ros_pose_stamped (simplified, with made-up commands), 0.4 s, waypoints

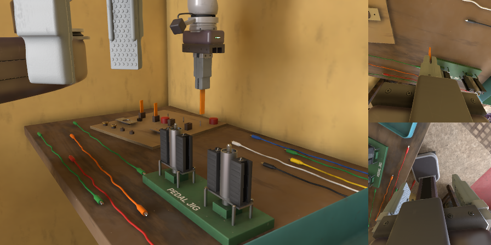R 331 -112 288, 0 0 -100, 0 -100 0, 94. L 290 416 196, -1 1 -100, 82 -57 -1, 3. Base. Camera 470 -338 304, -28 93 -25, 96 29 -1
right_pose: {position: {x: 0.3310, y: -0.1125, z: 0.2880}, orientation: {x: 1.000, y: 0.000, z: -0.001, w: 0.002}}
right_gripper: {position: 0.0940}
left_pose: {position: {x: 0.2896, y: 0.4162, z: 0.1963}, orientation: {x: -0.885, y: -0.465, z: 0.001, w: 0.006}}
left_gripper: {position: 0.0028}
base: {forward: 0.0000, left: 0.0000, turn_left: 0.000}

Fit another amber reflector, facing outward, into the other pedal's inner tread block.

right_pose: {position: {x: 0.3311, y: -0.1128, z: 0.2879}, orientation: {x: 1.000, y: 0.000, z: -0.001, w: 0.000}}
left_pose: {position: {x: 0.3449, y: 0.2829, z: 0.2165}, orientation: {x: -0.897, y: -0.443, z: -0.001, w: 0.000}}
left_gripper: {position: 0.0000}
